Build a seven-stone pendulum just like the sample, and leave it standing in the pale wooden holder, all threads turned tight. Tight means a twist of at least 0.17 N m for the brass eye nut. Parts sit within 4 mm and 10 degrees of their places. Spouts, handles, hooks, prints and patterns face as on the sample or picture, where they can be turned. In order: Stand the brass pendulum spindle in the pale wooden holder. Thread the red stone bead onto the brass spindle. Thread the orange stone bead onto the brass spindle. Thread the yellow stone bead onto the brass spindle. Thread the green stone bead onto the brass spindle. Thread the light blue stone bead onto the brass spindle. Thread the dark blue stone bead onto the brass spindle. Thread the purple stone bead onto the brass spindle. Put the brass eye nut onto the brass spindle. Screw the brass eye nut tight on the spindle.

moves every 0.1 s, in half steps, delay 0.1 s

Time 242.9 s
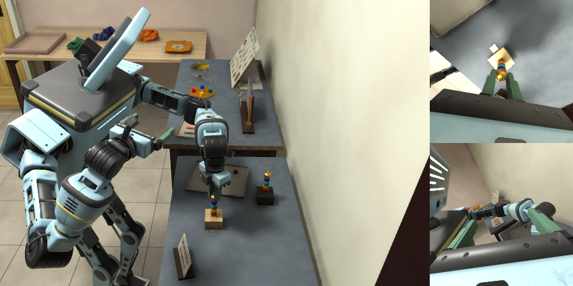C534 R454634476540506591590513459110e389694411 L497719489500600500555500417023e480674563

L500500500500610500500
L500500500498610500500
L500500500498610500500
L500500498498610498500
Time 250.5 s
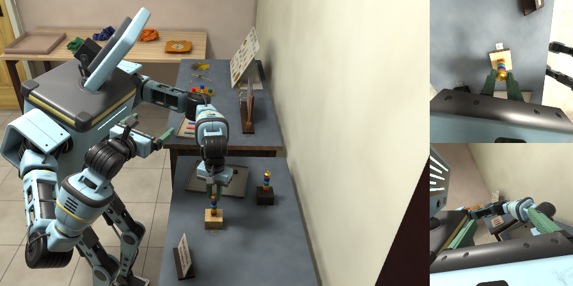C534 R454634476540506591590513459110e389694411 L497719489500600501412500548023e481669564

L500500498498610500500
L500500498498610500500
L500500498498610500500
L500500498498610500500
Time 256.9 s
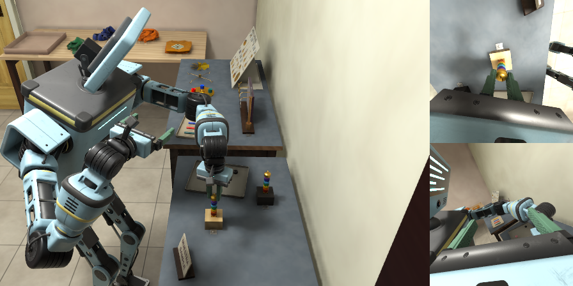C534 R454634476540506591590513459110e389694411 L497719489500600500412500548023e481670564

hold
hold
hold
hold
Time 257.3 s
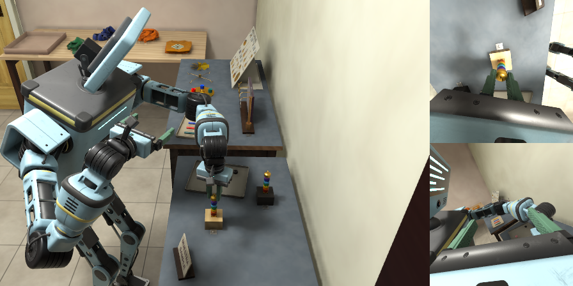C534 R454634476540506591590513459110e389694411 L497719489500600500408500538023e481669564

L500500500500514500500
L500500500500532500500
L500500500500546500500
L500500500500548500500
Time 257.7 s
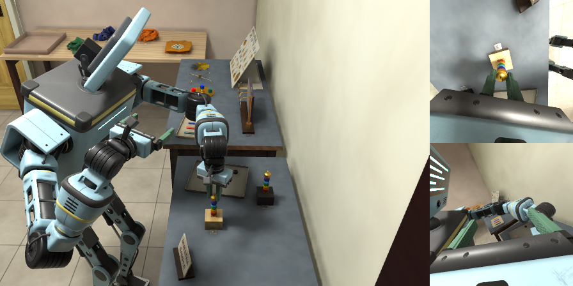C534 R454634476540506591590513459110e389694411 L497719489500600500414500552023e481669564

L500500500500532500500
hold
hold
L500500500500502500521
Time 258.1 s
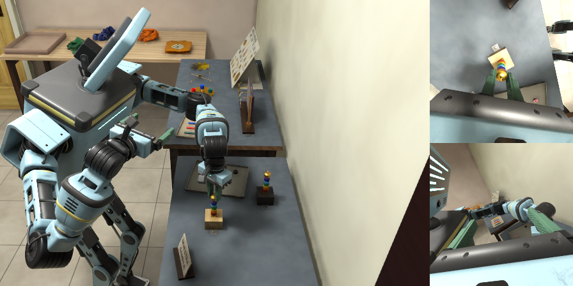C534 R454634476540506591590513459110e389694411 L497719489500600500425500566023e481669564

hold
hold
hold
L500498500
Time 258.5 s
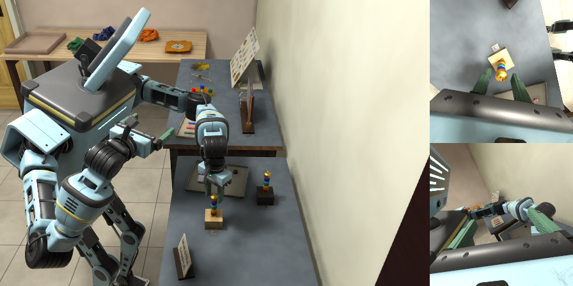C534 R454634476540506591590513459110e389694411 L497719489500600500425500566044e481669564

L500482500
L500462502
L503450510
L509450525
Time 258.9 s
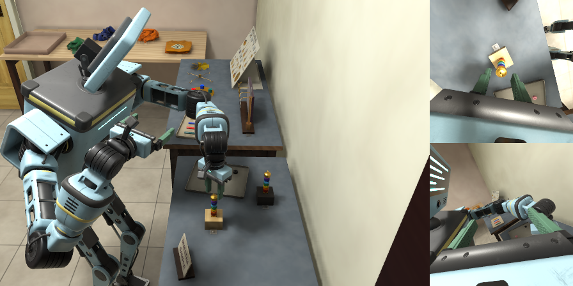C534 R454634476540506591590513459110e389694411 L497714490500600500425500567044e481667564

L523460555
L534472582
L539482596
L537486594
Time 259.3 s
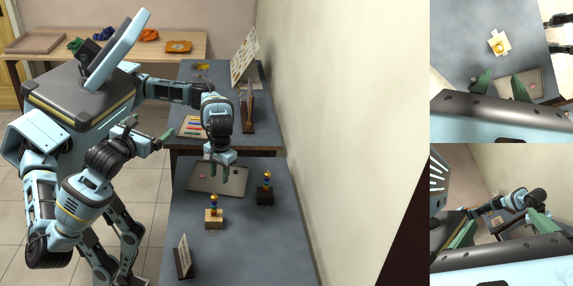C534 R454635476540506591590513459110e389694411 L503706503500600500425500567044e485663575

L528490572
L517494547
L509498523
L504500508
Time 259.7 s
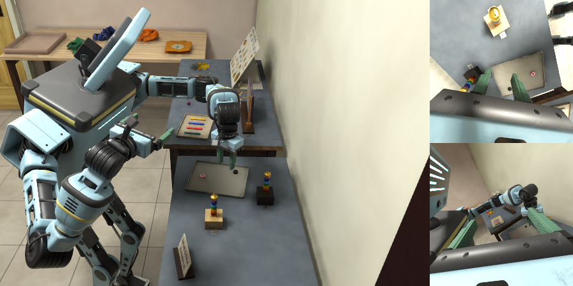C534 R454634476540506591590513459110e389694411 L508704517500600500425500567044e488663589

hold
L500500500
hold
hold
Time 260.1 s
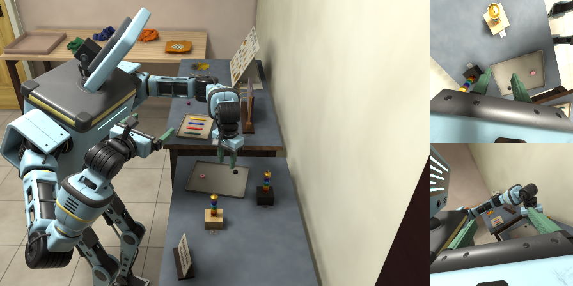C534 R454634476540506591590513459110e389694411 L508704517500600500425500567044e489663590

hold
hold
hold
hold
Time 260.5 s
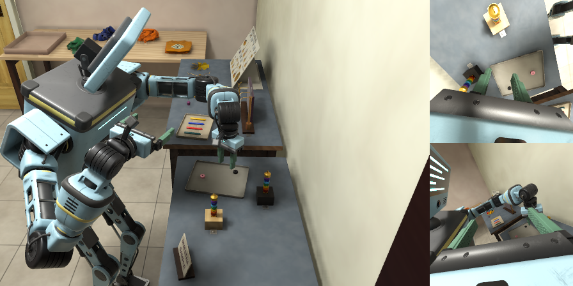C534 R454634476540506591590513459110e389694411 L508704517500600500425500567044e489663590

done
